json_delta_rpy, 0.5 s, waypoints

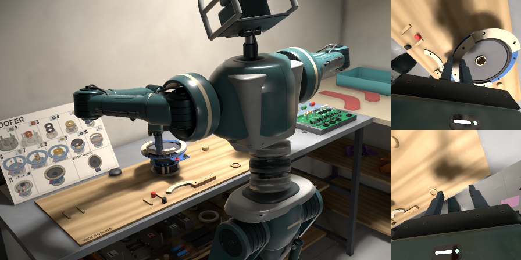R 316 -322 155, 0 -1 -100, -32 -95 1, 60. L 416 77 131, 0 0 -100, 71 -70 0, 16. Base. Camera -864 908 776, 74 -58 -36, -63 -77 -6

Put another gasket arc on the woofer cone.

{"right": {"position": {"x": 0.0, "y": 0.0, "z": 0.1}}, "left": {"position": {"x": -1.0, "y": 0.3, "z": -11.8}, "rotation": {"roll": -0.4, "pitch": 0.6, "yaw": 0.0}, "grip": 0.00}, "base": {"forward": 0.1, "left": -0.2, "turn_left": 0.0}}
